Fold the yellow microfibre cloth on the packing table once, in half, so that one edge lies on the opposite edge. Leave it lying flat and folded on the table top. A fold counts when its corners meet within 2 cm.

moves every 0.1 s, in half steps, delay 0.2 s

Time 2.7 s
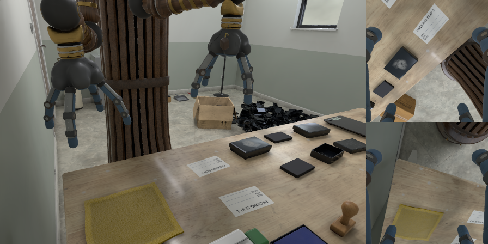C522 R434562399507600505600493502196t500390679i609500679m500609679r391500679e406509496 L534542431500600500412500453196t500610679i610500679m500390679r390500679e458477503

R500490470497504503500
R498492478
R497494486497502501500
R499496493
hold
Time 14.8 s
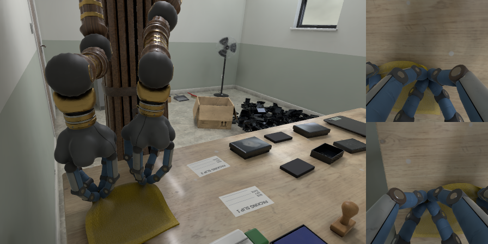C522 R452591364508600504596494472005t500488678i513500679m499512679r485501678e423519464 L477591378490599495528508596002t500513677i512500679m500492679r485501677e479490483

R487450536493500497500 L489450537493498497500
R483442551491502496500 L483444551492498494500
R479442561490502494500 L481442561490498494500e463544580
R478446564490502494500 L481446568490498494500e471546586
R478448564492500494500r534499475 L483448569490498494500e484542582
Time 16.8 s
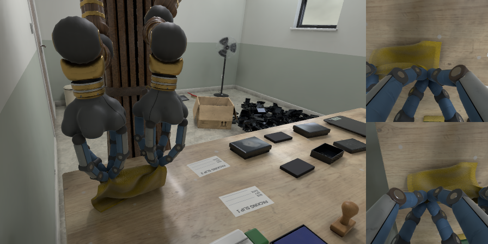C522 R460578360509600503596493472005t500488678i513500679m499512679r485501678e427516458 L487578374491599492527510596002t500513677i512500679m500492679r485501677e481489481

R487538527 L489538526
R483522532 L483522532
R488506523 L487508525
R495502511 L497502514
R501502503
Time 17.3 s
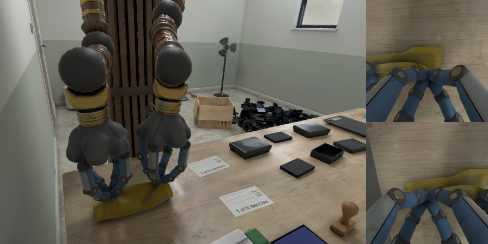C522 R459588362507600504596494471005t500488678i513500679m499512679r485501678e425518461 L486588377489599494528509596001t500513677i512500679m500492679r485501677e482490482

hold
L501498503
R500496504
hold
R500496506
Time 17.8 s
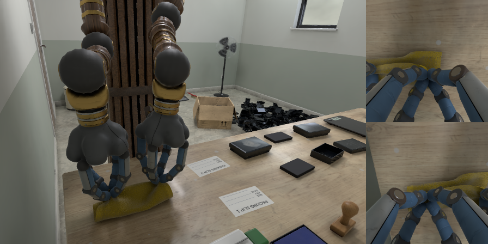C522 R459589362507600504596494471005t500488678i513500679m499512679r485501678e425518461 L486589377489599494528508596001t500513677i512500679m500492679r485501677e482491482

R498496506 L497496507
hold
R500498504
hold
hold
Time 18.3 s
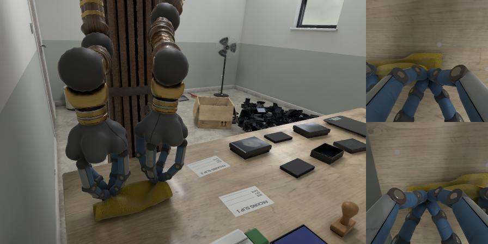C522 R458589363508600504596494471005t500488678i513500679m499512679r485501678e425518462 L485589378489599494528509596001t500513677i512500679m500492679r485501677e482491483

hold
R500490504 L500490504
R500480504 L500480506
R500462506498500499500 L499462508497498497500
R497446507494500498500 L498446510493498495500e470508520
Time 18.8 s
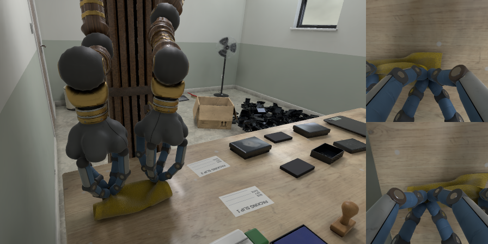C522 R458588363507600504596494471005t500488678i513500679m499512679r485501678e425518462 L485588378489599494528509596001t500513677i512500679m500492679r485501677e482491483

R495434511493500495500 L495436513492500494500e465512527
R494430515492500494500 L493432517492498494500
R492432520491502496500 L492430520492498494500
R489432526491502496500 L487432525491500496500
R484438533492500494500 L484438533491500496500
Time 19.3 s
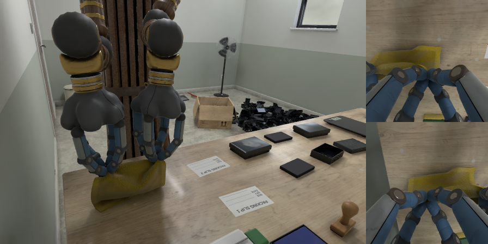C522 R457570366511599497595488471005t500488678i513500679m499512679r485501678e422521468 L484570381494599486527515595001t500513677i512500679m500492679r485501677e472497494

R480442539492500494500 L481444542492498494500
R476452548492500494500 L475452550492498494500e477522551
R473462556493500495500 L471462555493498495500e481524553
R469474561 L469476559e490526550
R469488561 L469488561e497524549
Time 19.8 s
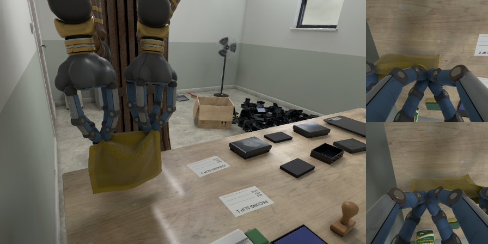C522 R451556377516598488594481472005t500488678i513500679m499512680r485501678e415525480 L478556391498597478527522594001t500512677i511500679m500492679r485501677e466505510

R471502555500500500500 L470500557e501522546
R476508548 L475510550e505520541
R483508536 L483512536e506514528
R488506523 L490506524e503508514
L495502511e498502504
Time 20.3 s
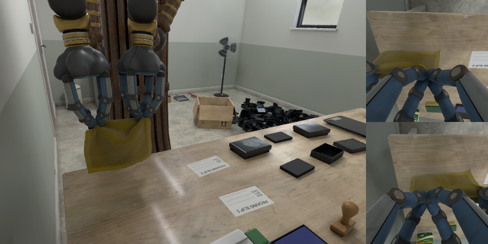C522 R444556390516598487594481472005t500488678i513500679m499512680r485501678e408528492 L470556405499597477527522594002t500512677i511500679m500492679r485501677e467512522

R500500504
L501500503
hold
hold
hold
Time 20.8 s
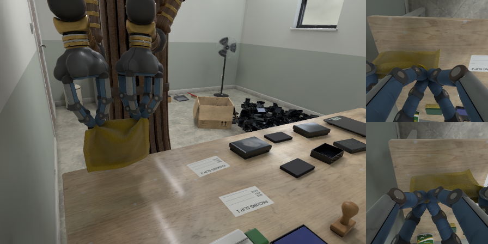C522 R443556391516598488594481472005t500488678i513500679m499512680r485501678e408528494 L470557406499598478527521594002t500512677i511500679m500492679r485501677e467513523

R501498503 L501498503
R502500501 L504500502
hold
hold
L501498503
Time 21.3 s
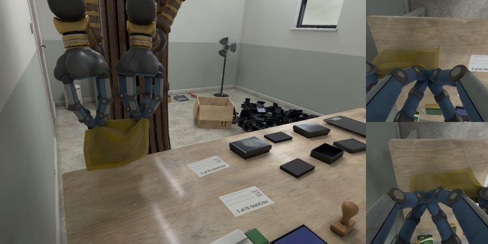C522 R443557391516598488594481472005t500488678i513500679m499512680r485501678e408528493 L470557406499598478527521594002t500512677i511500679m500492679r485501677e467512523

hold
hold
hold
hold
hold
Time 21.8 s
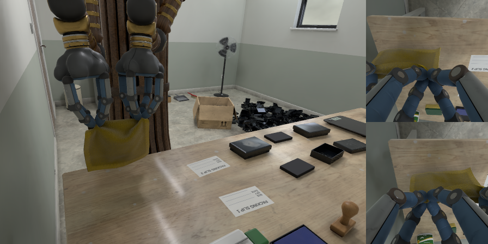C522 R443557391516598488594481472005t500488678i513500679m499512680r485501678e408528493 L470557406499598478527521594002t500512677i511500679m500492679r485501677e467512523

hold
hold
hold
hold
hold
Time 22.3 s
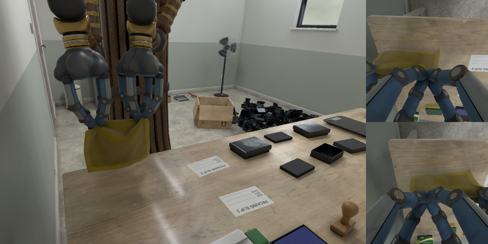C522 R443557391516598488594481472005t500488678i513500679m499512680r485501678e408528493 L470557406499598478527521594002t500512677i511500679m500492679r485501677e467512523

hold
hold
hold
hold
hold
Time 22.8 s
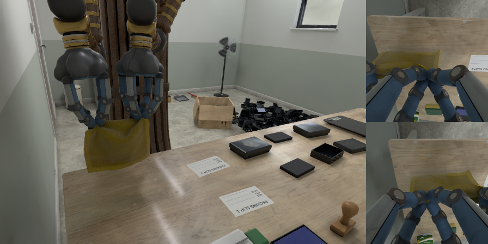C522 R443557391516598488594481472005t500488678i513500679m499512680r485501678e408528493 L470557406499598478527521594002t500512677i511500679m500492679r485501677e467512523

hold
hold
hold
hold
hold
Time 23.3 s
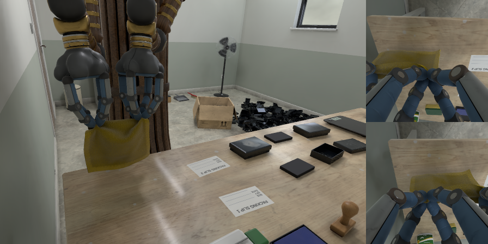C522 R443557391516598488594481472005t500488678i513500679m499512680r485501678e408528493 L470557406499598478527521594002t500512677i511500679m500492679r485501677e467512523

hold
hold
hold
R497498507 L497498507498500499500
R494498515498502499500 L493498517
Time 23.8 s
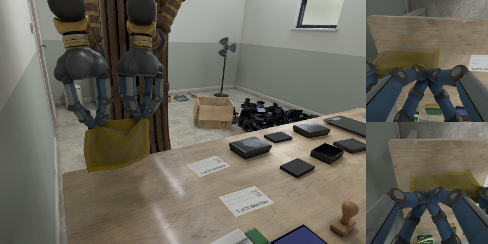C522 R443557391516598488594481472005t500488678i513500679m499512680r485501678e408528493 L470557406499598478527521594002t500512677i511500679m500492679r485501677e467512523

R486500529 L486500529498502499500
R481502542500500500500 L481502540
R475502550 L475504550
R471504555 L473506556502500501500
R469508559502500501500 L472506558e532522537
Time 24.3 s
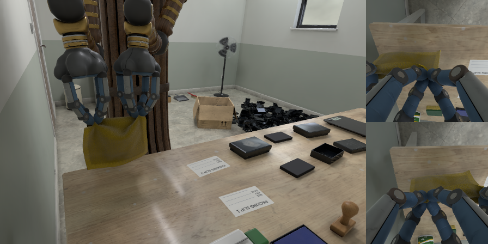C522 R439557399516598487594480472005t500488678i513500679m499512680r485501678e403528502 L466557414499597477528523593002t500512677i511500679m500492679r485501677e471517531

R470510557 L470510557e551526534
R473514556 L473516556e561526530
R473520554 L473522554501500503500e560522527
R475530550502500501500 L475532550e557518524
R477540545 L478542543503500503500e553514518
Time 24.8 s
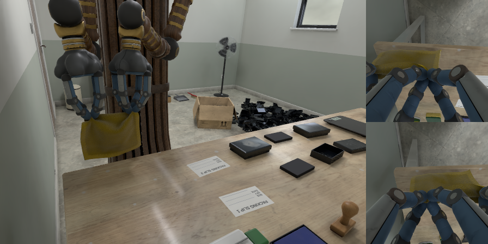C522 R431561414516598488594481472005t500488678i513500679m499512680r485501678e394527518 L458561429499597477527522594002t500512677i511500679m500492679r485501677e485523541

R485550531504500502500 L486550529505500504500e537508509
R495556511506500502500 L495556511505502504500
R508550486507498505500 L511552485507502505500
R521540465507498505500 L522540463508502506500
R529526451508500506500 L529526451508502506500
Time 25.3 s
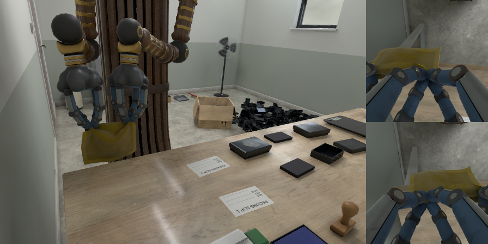C522 R428575419514599492594484471005t500488678i513500679m499512679r485501678e391526523 L455575434497598481528519594002t500513677i511500679m500492679r485501677e493525543

R533514446508500506500 L533514446507500505500
R533502446507500505500 L533502446507500505500
R533496446507498505500 L532496448507502505500
R533496446507498505500 L533496446507502503500
R534498445507500503500 L534496445507500503500
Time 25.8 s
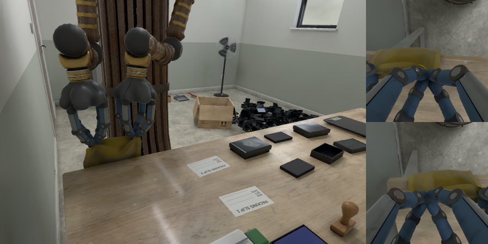C522 R436579404510600500595491471005t500488678i513500679m499512679r485501678e402528503 L463579419491599490528512595002t500513677i511500679m500492679r485501677e484520529

R531498446 L534498445
R531498446501500503500 L533498446500500500500e485470442
R533498446 L532498448
R533496446 L530496448
R530500448 L530500448
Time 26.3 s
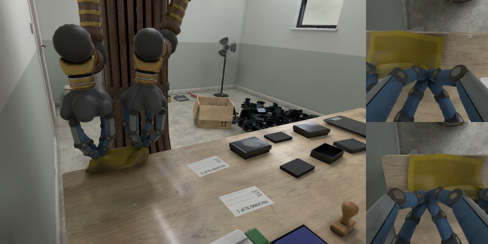C522 R445579388507600505596494471005t500488678i513500679m499512679r485501678e413526485 L471579403489599494528509596001t500513677i511500679m500492679r485501677e480512512

R529508449 L529506449
R522524462 L524524462
R515536480 L515538480
R500536504 L500536506
R490526524 L487526525
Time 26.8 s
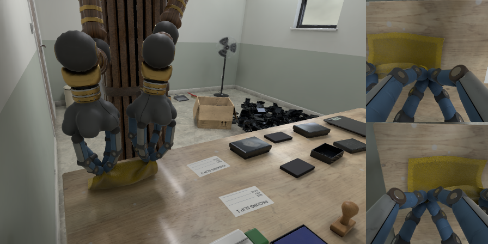C522 R451585376507600505596494471005t500488678i513500679m499512679r485501678e419523474 L478585390490599494528508596001t500513677i511500679m500492679r485501677e482505499

R486514529 L486514529
R491504522 L492504520
L496500509
hold
hold
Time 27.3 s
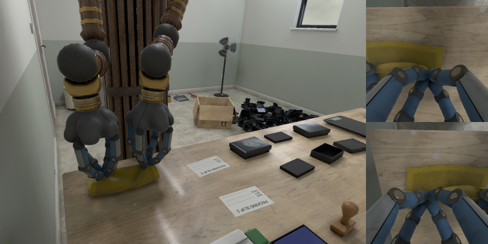C522 R449588381508600504596494471005t500488678i513500679m499512679r485501678e416525479 L476588395490599493528509595001t500513677i511500679m500492679r485501677e481508504

L501498503
hold
L500498506
R497498507 L499498508
R495498511 L498498510
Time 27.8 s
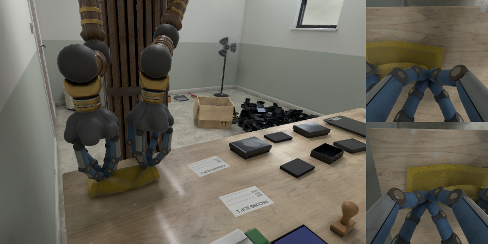C522 R449589380507600504596494471005t500488678i513500679m499512679r485501678e416525479 L476589395490599493528509595001t500513677i511500679m500492679r485501677e482508504

R491498516500502500500 L494500515501502503500
R486500518 L490502520
R483506519500504500500 L490506520502504501500
R483510519 L491512518
R488518514500502500500 L492518514
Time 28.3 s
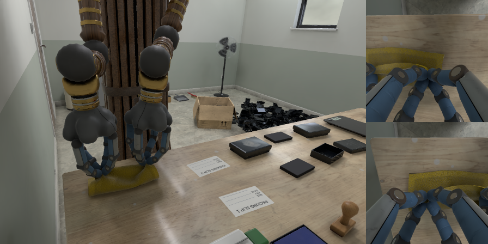C522 R446589384508600504595494469005t500488678i513500679m499512679r485501678e414526482 L474590398489599494530509595001t500513677i511500679m500492679r485501677e482510507

R494522508 L496520509500502500500e494498498
R499522502 L501520503
R503520499 L503520499
R503514497 L505514498
R503508499 L504508500
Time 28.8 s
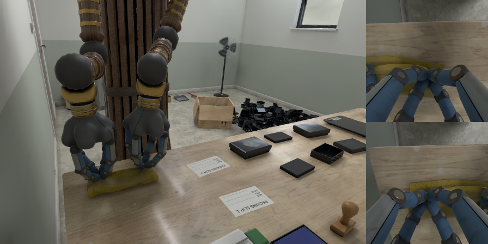C522 R444595385508600504595494468005t500488678i513500679m499512679r485501678e413526484 L473595400489599495531508595001t500513677i511500679m500492679r485501677e481510507

hold
R501498503
L501498503
hold
hold
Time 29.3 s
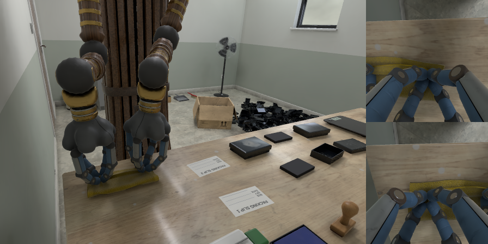C522 R445596385508600504595494468005t500488678i513500679m499512679r485501678e413526484 L473596399489599495531508595001t500513677i511500679m500492679r485501677e481510506

hold
hold
L502500501
hold
L501498503
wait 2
R500500500t500521486i466500475m501467475r530499479 L501500503t500481487i467500475m500532474r528499480
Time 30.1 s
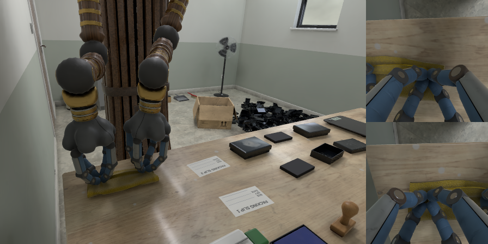C522 R445596385508600504595494468005t500488678i513500679m499512679r485501678e413526484 L473597399489599495531508595001t500513677i511500679m500492679r485501677e481510506

Rt500506493i486500488m501486488r513499490 L504500502t500495494i487500488m500511488r512499491
R499500497t500488499i509500497m501510497r492499499 L504500500t500512500i511500499m500487498r492499500
R499502497t500482501i517500500m501518500r485500502 L506500500t500518502i520500501m500479500r484499503
R500500496t500481502i519501501m501521501r483500502 L506500500t500520504i523500503m500475503r482500504
R500500496t500488502i514501502m500515502r486500503 L507500499t500510502i515500502m500484503r488500503
R498500495t500497501i505500501m500505501r489500502 L509500499t500502501i505500501m500494502r492500502
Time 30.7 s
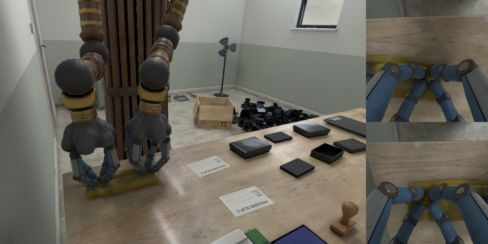C522 R444597383508600504595494468035t500472678i526500678m500526678r475500677e413526482 L474597398489599495531508595035t500529678i526500678m500475678r474500678e482509505

R497500497 L509500499t500499500r493500502
R497500497t500503499i496500499m500496499r501499500 L508500501m500501500
R500500496t500507497i489500496m500490496r510499497 L506500500r494501502
R499500497t500509496i486500494m500487494r513499495 L506500502
R500498500t500506497i491500496m500491496r509499497 L504498502
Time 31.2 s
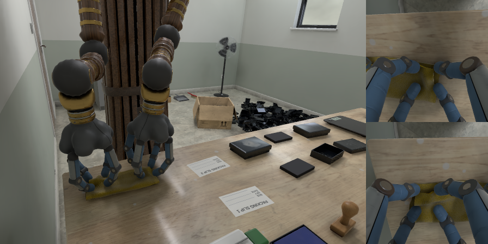C522 R444597382508600504595494469038t500471678i528500678m500528677r473501677e414526481 L476597398489599495531508595042t500531679i531500679m500469679r469499678e483509504

R501486503t500502500i498500500m500498500r502500500 L503488503
R501472503t500498501i503500502m500503502r497500502 L503474503
R499454502t500497502i505500503m500505503r495500503 L504456506r499501501
R500440500 L508440508r503500500
R497434501t500498502i504500502m500504502r497500502 L515434511r504500499
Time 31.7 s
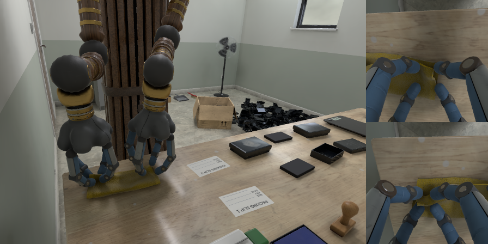C522 R444592381508600504595494468028t500475676i522500676m500523676r478500676e414526481 L477592398489599495531509595042t500531679i531500679m500469679r465500680e482510506

R496432500t500495502i507500502m500507502r493500502 L523434514
R494432498m500506502r493500502 L528434516e499500502
R494436498 L530436517e498498499
R494452500 L526450515
R496468500 L521468513
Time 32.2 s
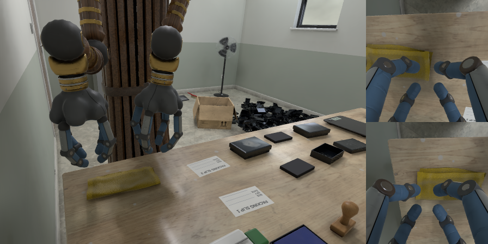C522 R442574380508600503595494468041t500470679i530500679m500530678r470500679e415525479 L483574400489599494531509595042t500531679i531500679m500469679r469500679e483511509

R499482502 L512484507
hold
hold
hold
L500498504
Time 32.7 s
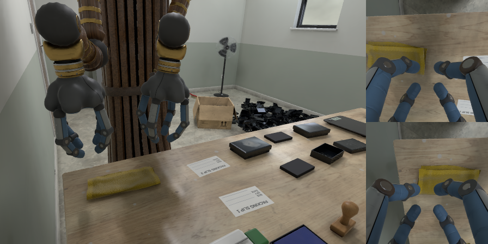C522 R442570380508600504595494468042t500470679i531500679m500531679r469500679e415525477 L485570402489599495531508595042t500531679i531500679m500469679r469500679e483512509

hold
hold
hold
hold
hold
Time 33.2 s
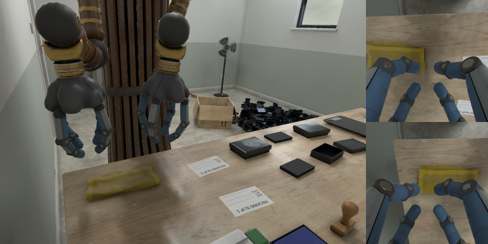C522 R442570380508600504595494468042t500470679i531500679m500531679r469500679e415525477 L485570402489599495531508595042t500531679i531500679m500469679r469500679e483512509

hold
hold
hold
hold
hold
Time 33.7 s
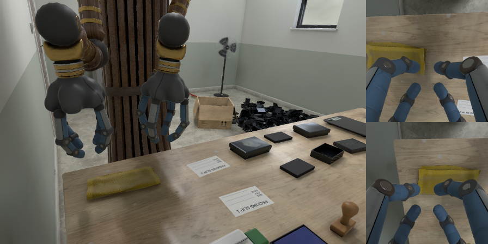C522 R442570380508600504595494468042t500470679i531500679m500531679r469500679e415525477 L485570402489599495531508595042t500531679i531500679m500469679r469500679e483512509

done
